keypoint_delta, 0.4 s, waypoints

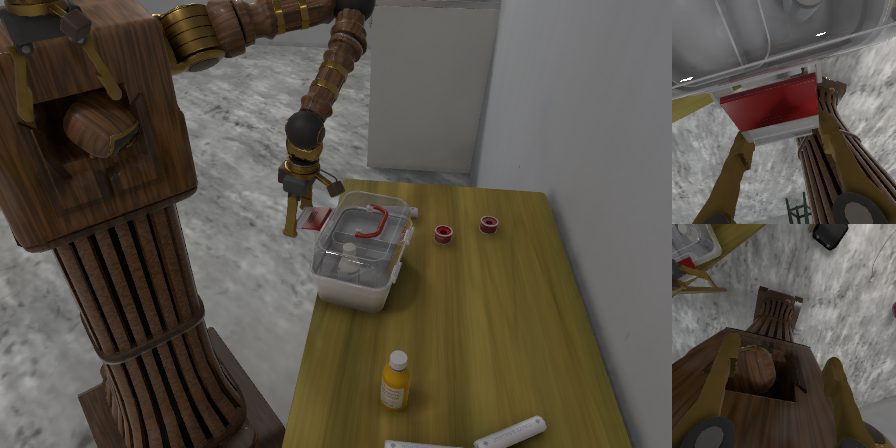R -368 286 650, 0 100 0, -80 -1 -60, 100. L -82 637 844, -11 99 4, -32 0 -95, 78. Camera 758, 0 61 79, 100 1 0

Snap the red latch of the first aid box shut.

R500500500500500500500500500 L500500501502500503499500494
